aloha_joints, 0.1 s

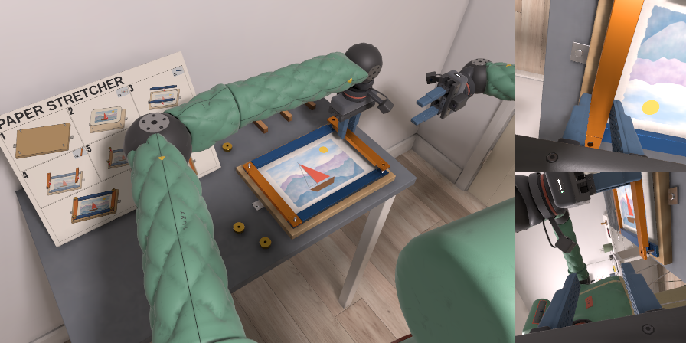R joints 104 87 -121 103 -5 78 -16, 591 -476 939, -11 99 -9, 1 -9 -100, 50. L joints 88 -5 -93 81 -92 87 92, 683 -343 853, 0 0 -100, -11 99 0, 23. Torso joints 563. Base. Camera 70 242 1640, 57 -30 -76, -46 -89 1
[1.539, -0.087, -1.618, 1.418, -1.601, 1.519, 1.613, 0.21, 1.818, 1.511, -2.109, 1.805, -0.096, 1.361, -0.279, 0.45, 0.563, 0.000, 0.000, 0.000]

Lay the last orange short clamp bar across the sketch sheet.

[1.533, -0.090, -1.622, 1.411, -1.604, 1.514, 1.609, 0.00, 1.818, 1.511, -2.109, 1.805, -0.096, 1.361, -0.279, 0.45, 0.563, 0.000, 0.000, 0.000]
